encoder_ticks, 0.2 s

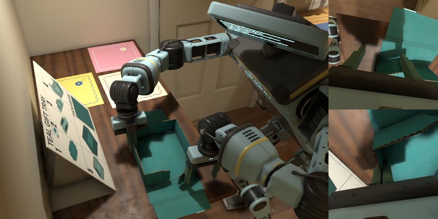R joints 124 4 -83 52 96 -84 -43, 640 20 32, -3 26 -97, -100 -2 3, 2. L joints 134 49 -96 122 90 -86 -17, 464 203 37, 9 1 -100, 100 1 9, 83. Torso joints 265. Base. Camera 768 739 823, -24 -72 -65, -95 30 2
3456,2089,1102,2643,3139,1090,1564,2,3575,2610,958,3438,3071,1064,1860,83,265,0,0,2048

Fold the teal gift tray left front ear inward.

3453,2089,1100,2642,3137,1094,1567,0,3569,2565,966,3398,3108,1050,1867,83,265,0,0,2048
